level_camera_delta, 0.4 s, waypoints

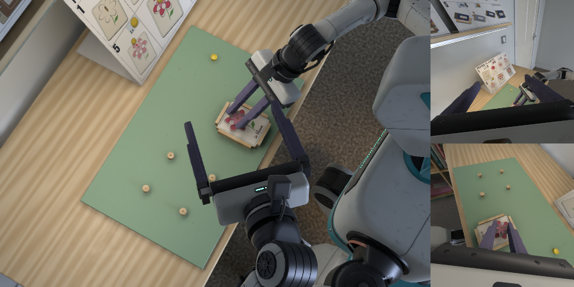R 70 1183 450, -50 81 -30, -52 0 85, 30. L 41 797 296, -23 38 90, 97 -2 26, 128. Camera 1235, 1 95 31, 100 -2 0

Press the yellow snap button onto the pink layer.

R500496501500501500515
